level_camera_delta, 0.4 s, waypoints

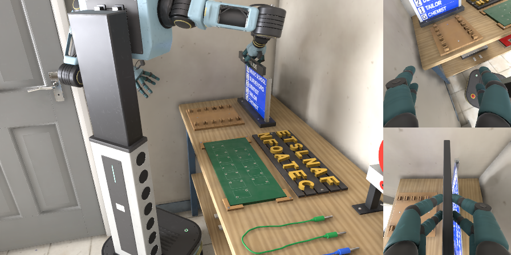R 265 400 1458, -12 77 63, 98 0 18, 9, tips 19 -12 130, 19 13 130, -19 13 130, -19 -12 131. L -229 517 1496, 72 69 -2, -19 17 -97, 112, tips 19 66 131, 19 -66 131, -19 -66 131, -19 66 131. Base. Camera 675, -2 45 89, 100 5 0

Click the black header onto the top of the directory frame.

R532500506500500500491t500527484i500460470m500460470r500541468 L501500500 B500500500
